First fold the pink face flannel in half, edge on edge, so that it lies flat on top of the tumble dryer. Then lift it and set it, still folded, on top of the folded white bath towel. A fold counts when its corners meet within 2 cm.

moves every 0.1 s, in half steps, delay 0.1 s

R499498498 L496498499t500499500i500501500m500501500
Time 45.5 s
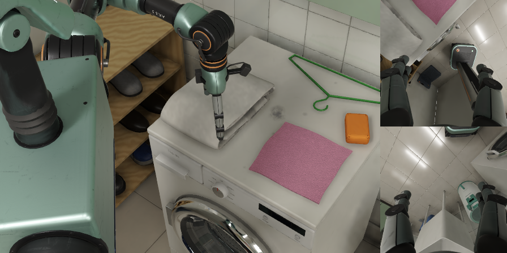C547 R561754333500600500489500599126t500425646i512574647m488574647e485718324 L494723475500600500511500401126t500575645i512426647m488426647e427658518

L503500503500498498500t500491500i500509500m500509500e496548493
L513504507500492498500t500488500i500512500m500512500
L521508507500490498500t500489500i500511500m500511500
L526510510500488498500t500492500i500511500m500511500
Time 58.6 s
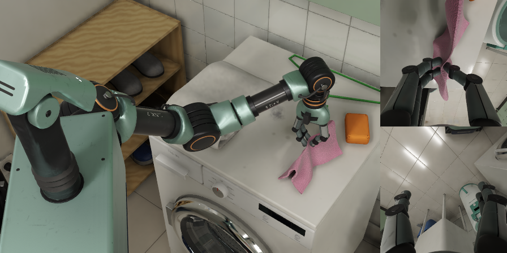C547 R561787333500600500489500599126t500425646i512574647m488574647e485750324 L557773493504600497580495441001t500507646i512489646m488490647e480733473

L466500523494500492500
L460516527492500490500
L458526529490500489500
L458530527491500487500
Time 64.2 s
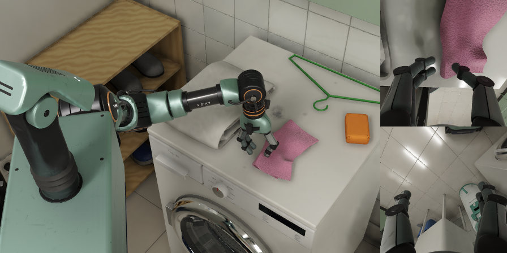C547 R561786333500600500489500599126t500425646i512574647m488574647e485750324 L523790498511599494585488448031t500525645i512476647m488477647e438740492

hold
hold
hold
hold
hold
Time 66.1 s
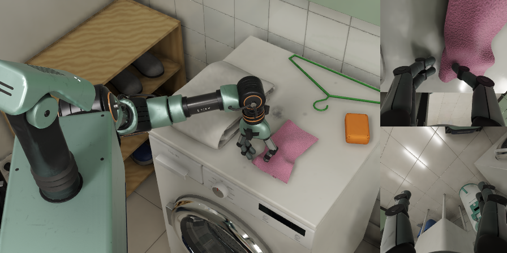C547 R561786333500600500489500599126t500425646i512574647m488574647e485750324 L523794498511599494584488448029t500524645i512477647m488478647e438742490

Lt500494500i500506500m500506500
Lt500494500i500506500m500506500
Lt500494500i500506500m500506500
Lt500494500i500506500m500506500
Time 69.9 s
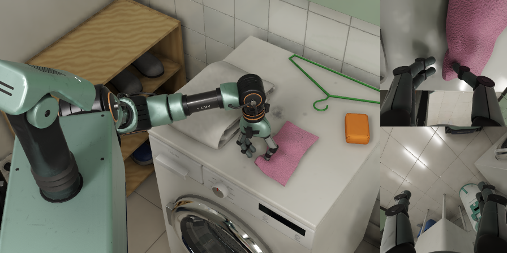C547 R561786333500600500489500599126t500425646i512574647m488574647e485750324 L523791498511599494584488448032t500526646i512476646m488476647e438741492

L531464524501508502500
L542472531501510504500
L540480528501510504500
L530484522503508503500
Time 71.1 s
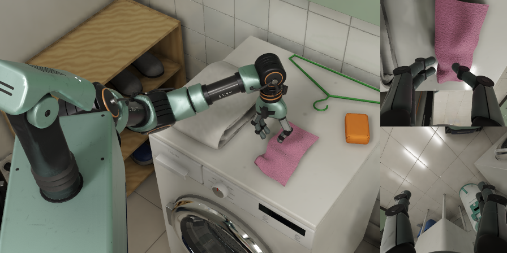C547 R561786333500600500489500599126t500425646i512574647m488574647e485750324 L533782505507600495580491441030t500524646i512477646m488477647e453738490

L455510464497500495500t500497499m500502499
L448514461t500493498i500505499m500505499
L455522464497500497500t500500501i500501500m500501500
L468530472t500502501
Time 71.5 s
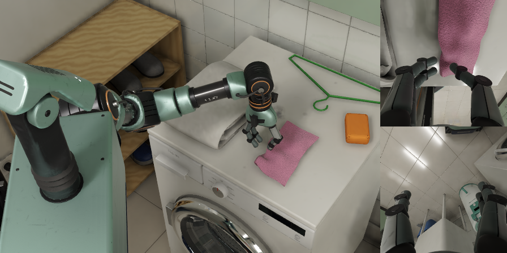C547 R561786333500600500489500599126t500425646i512574647m488574647e485750324 L525784499509599494580489441021t500519645i512480646m488481646e442739493

L485532486
L495532495
L499520498
hold
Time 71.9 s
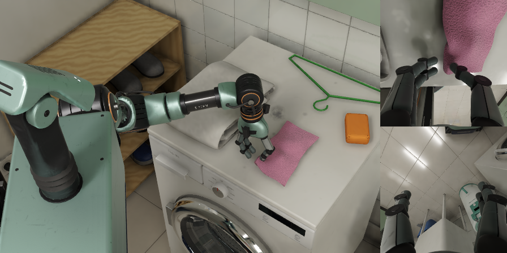C547 R561786333500600500489500599126t500425646i512574647m488574647e485750324 L521792496509599492580488441023t500521646i512481646m488481646e437741491

Li500499500
hold
hold
L498500500
L498502500t500501500
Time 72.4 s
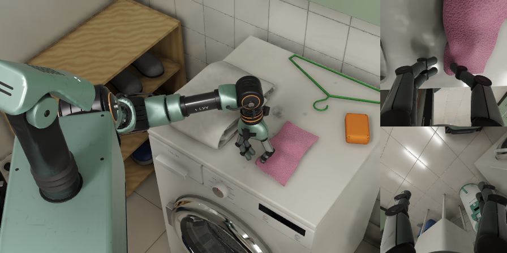C547 R561786333500600500489500599126t500425646i512574647m488574647e485750324 L521792496510599492580488441023t500521646i512480646m488481646e437741491

L498506500
L499508498
L499508498
L499508498
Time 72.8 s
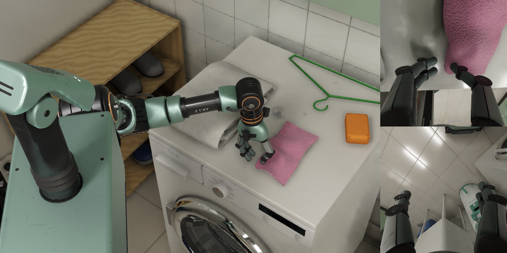C547 R561786333500600500489500599126t500425646i512574647m488574647e485750324 L521794496510599492580488441024t500521645i512480646m488481646e437742491

L498508500
L496508499
L498496500
hold
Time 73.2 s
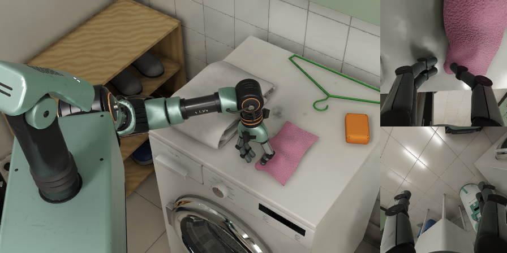C547 R560786333500600500489500599126t500425646i512574647m488574647e485750324 L521795496510599492580488441024t500521645i512480646m488481646e437742490

hold
hold
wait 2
Lt500496500i500504500m500504500
hold
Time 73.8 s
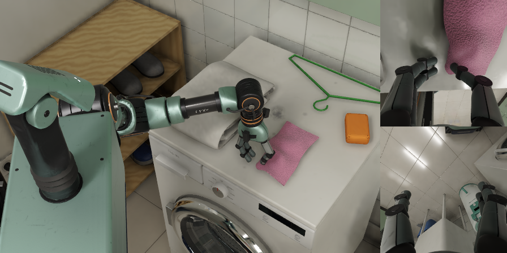C547 R561786333500600500489500599126t500425646i512574647m488574647e485750324 L521794496510599492580488441024t500521645i512480646m488481646e437742490

Lt500495500i500504500m500504500
Lt500496500i500504500m500504500
L496500499t500496500i500504500m500504500
Lt500495500i500504500m500504500
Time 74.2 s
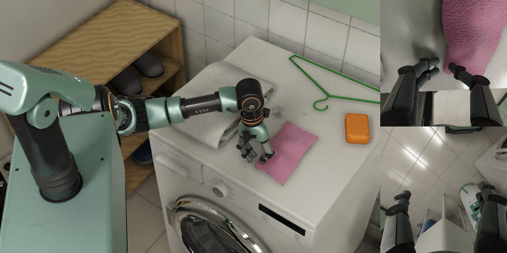C547 R561786333500600500489500599126t500425646i512574647m488574647e485750324 L522794496510599492580488441015t500517645i512484646m488485646e437742490

Li500504500m500504500
Lt500495500i500504500m500504500
Lt500495500i500504500m500504500
Lt500495500i500504500m500504500
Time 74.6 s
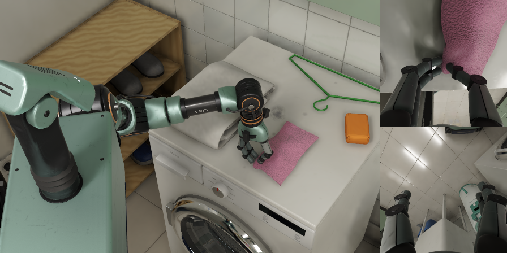C547 R561786333500600500489500599126t500425646i512574647m488574647e485750324 L521794496510599492580488441006t500513645i512489646m488490646e437742490

Lt500495500i500505500m500505500
Lt500500499i500505500m500505500
Li500506500m500506500
L498500500t500500499i500507499m500507499
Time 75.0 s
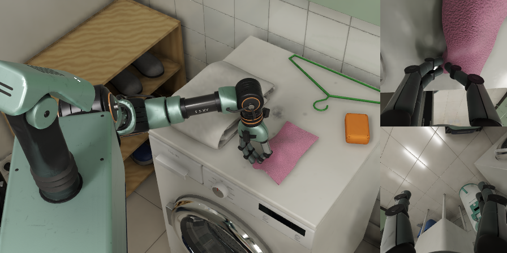C547 R561786333500600500489500599126t500425646i512574647m488574647e485750324 L521794496510599492580488441001t500510646i512492647m488493647e437742490

Li500502499m500502499
Lt500493498i500504497m500505497
L499500498t500489496i500507496m500507496
Lt500487495i500509496m500509496
hold
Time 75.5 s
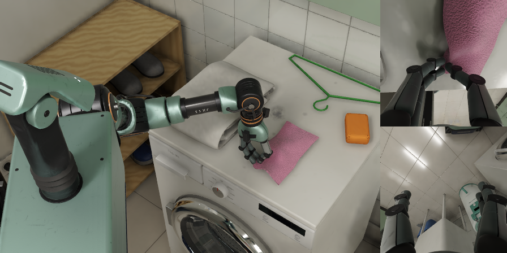C547 R561786333500600500489500599126t500425646i512574647m488574647e485750324 L521794496510599492580488441000t500509645i512496646m488497646e437742490

Lt500491496
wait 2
L498496500t500493497i500507497m500506497
L498492500t500500499i500499499m500498499
Lt500510501i500488500m500487500
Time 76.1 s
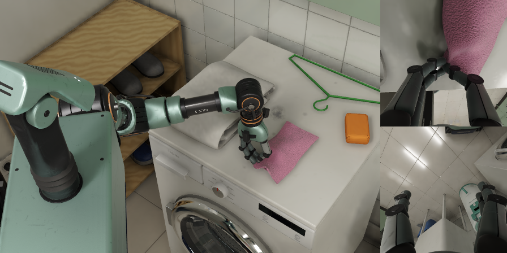C547 R561786333500600500489500599126t500425646i512574647m488574647e485750324 L521794496510599492580488441000t500507644i512497646m488498646e437742490

Lt500515502i500483501m500482501
Li500485501
Lt500509501
Lt500506500
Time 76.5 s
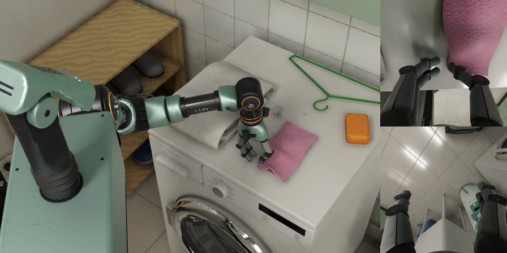C547 R561786333500600500489500599126t500425646i512574647m488574647e485750324 L521794496509599492580488441018t500518645i512484646m488483646e437742491

L499492498t500503500
L499474498t500499500
L503456503
L519454517502500500500
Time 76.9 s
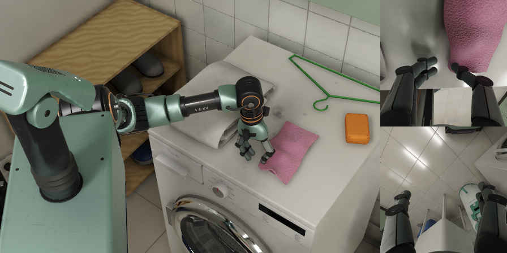C547 R561786333500600500489500599126t500425646i512574647m488574647e485750324 L521792496509599492580488441026t500523646i512480646m488480647e437741492

L532462528
L546472538501500502500
L550480541503502503500
L544484537503502503500
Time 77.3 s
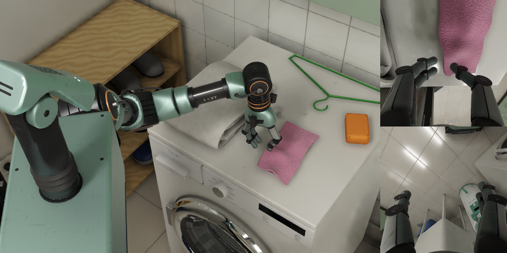C547 R561786333500600500489500599126t500425646i512574647m488574647e485750324 L528784501509599493580489441024t500521645i512480646m488480647e445739492

L528486527
L513490513
hold
hold
